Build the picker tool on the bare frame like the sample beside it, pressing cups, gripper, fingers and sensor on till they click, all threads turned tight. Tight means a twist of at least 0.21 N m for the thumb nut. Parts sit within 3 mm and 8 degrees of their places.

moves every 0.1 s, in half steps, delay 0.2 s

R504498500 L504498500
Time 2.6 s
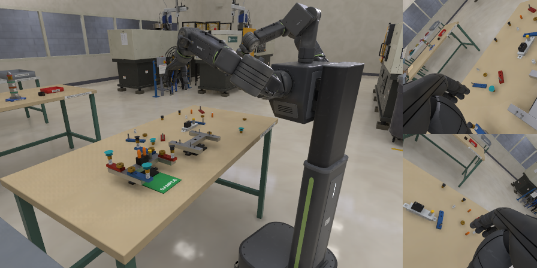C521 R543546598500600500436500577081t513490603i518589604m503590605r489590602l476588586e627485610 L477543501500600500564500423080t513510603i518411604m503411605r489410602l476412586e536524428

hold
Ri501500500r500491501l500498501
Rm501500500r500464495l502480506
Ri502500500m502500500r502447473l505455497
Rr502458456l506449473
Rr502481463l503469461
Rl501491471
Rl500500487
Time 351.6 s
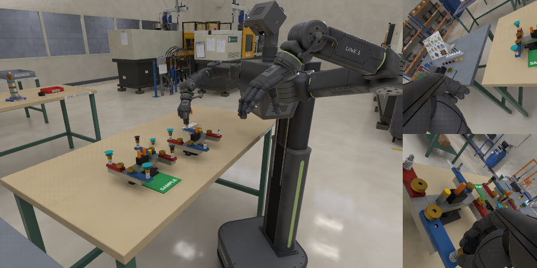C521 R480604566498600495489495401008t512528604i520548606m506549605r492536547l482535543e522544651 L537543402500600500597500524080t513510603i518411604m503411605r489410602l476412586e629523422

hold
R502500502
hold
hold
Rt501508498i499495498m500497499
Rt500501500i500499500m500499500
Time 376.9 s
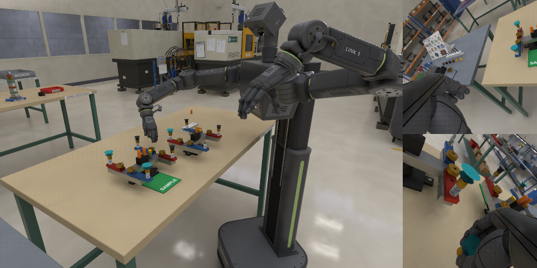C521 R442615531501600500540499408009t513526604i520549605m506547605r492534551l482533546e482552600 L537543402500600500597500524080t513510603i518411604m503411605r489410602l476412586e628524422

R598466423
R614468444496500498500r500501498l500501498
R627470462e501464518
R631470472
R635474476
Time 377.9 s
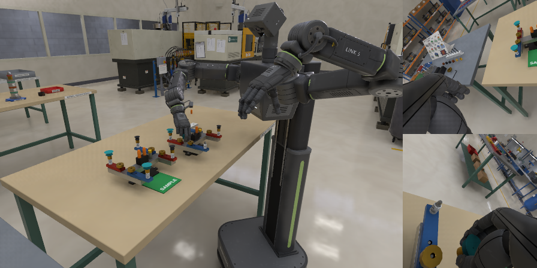C521 R485602504501600497540497408009t513526604i520549605m506547605r492535547l482535543e480538596 L537543402500600500597500524080t513510603i518411604m503411605r489410602l476412586e628524422

R572486492
R540492497
hold
hold
R502498502500500498500
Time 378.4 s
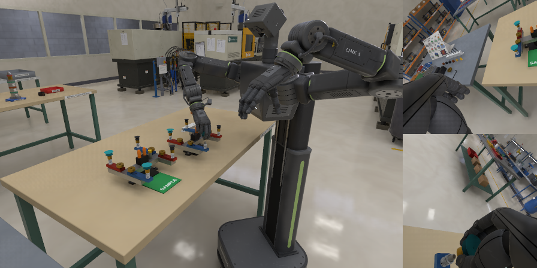C521 R504598500501600496540496408009t513526604i520549605m506547605r492535547l482535543e481528590 L537543402500600500597500524080t513510603i518411604m503411605r489410602l476412586e628524422

hold
hold
R500500502
hold
R500500504498500502500
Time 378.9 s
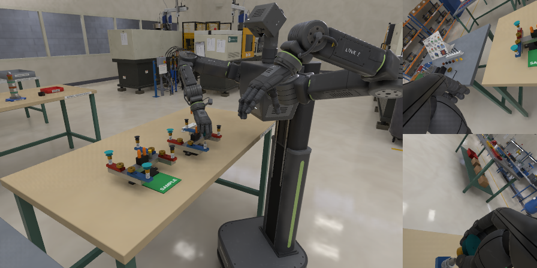C521 R505598500502600496540496408009t513526604i520549605m506547605r492535547l482535543e481528590 L537543402500600500597500524080t513510603i518411604m503411605r489410602l476412586e628524422

R500504506496500504500
R500506508492500508500e502486502
R498510508488500510500
R498510508488500512500
R498512508488500510500
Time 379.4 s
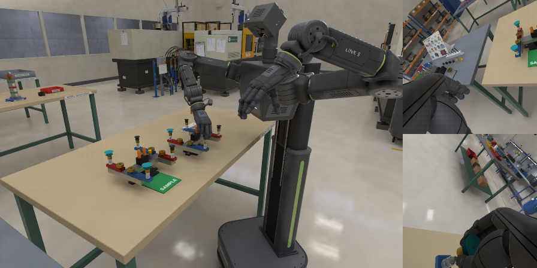C521 R504599500501600495540495408009t513526604i520549605m506547605r492535547l482535543e481528591 L537543402500600500597500524080t513510603i518411604m503411605r489410602l476412586e628524422

R500512506
R502514506
R502514504
R502514502
R502512502
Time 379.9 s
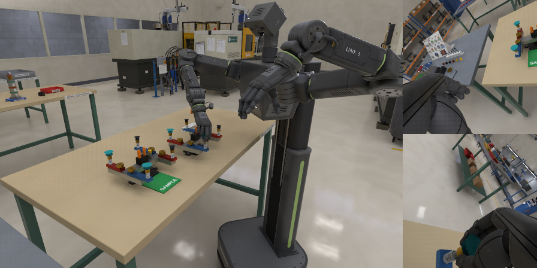C521 R504601501494599488540491409009t513526604i520549605m506547605r492535547l482535543e481526592 L537543402500600500597500524080t513510603i518411604m503411605r489410602l476412586e628524422

R502508502t500512496m499493497r500501499
hold
hold
Rt500511497i499494498m500494498
Rt500505499i500497499m500498499
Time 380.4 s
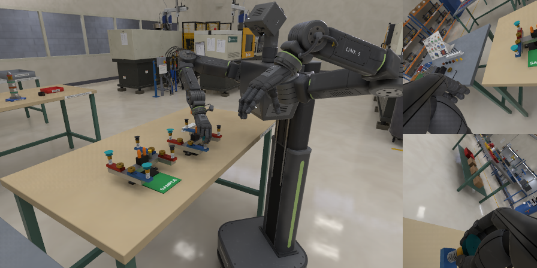C521 R504604501494599488540491409009t513526604i520549605m505547605r492536547l482535543e481528591 L537543402500600500597500524080t513510603i518411604m503411605r489410602l476412586e628524422

Rt500499500i500501500m500501500
hold
Rt500499500i500502500m500502500
Rt500498500i500502500m500502500
Rt500496500i500504500m500504500
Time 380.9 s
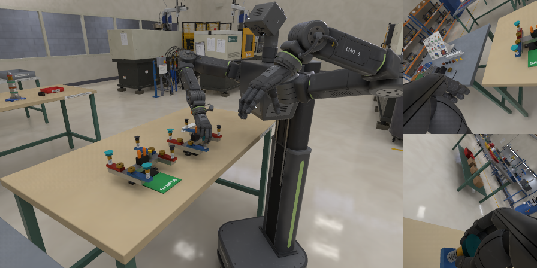C521 R504604501494599488540491409012t513525604i520551605m505549605r492536547l482535543e481528591 L537543402500600500597500524080t513510603i518411604m503411605r489410602l476412586e628524422

Rt500491500i500510500m500512500r500499504l500499503
Rt500486500i500515500m500517500r500499503
Ri500513500m500515500r500498505l500498505
Rt500494500r500500503l500499502
Rr500500503l500500501
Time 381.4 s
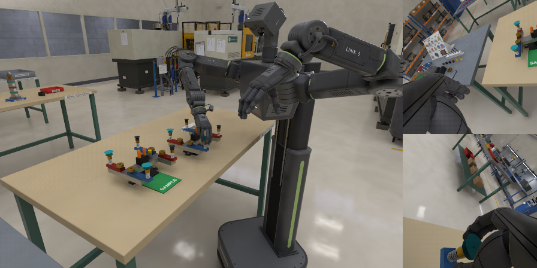C521 R504604501494599488540491409032t513516604i520561605m505560606r492535549l482534545e481528591 L537543402500600500597500524080t513510603i518411604m503411605r489410602l476412586e628524422

Rr500500503l501500501
Rr500500502
hold
R500482502506500498500r500499501l500500501
R500458504514500494500l500500502
R502442502520500491500
R504442498520500491500
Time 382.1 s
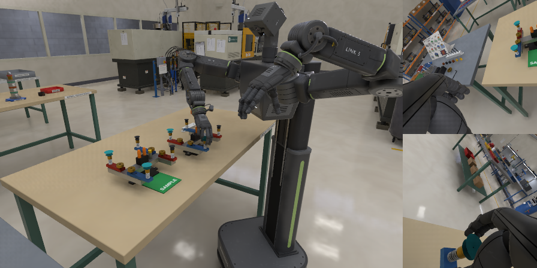C521 R504604501494599488540492409046t513510604i520568605m505569605r492534555l482533548e481527591 L537543402500600500597500524080t513510603i518411604m503411605r489410602l476412586e628524422

R508460488514500494500
R511480474508500496500e501488464
R515500464e498494452
R517510459e498498448
R513512468e499500458
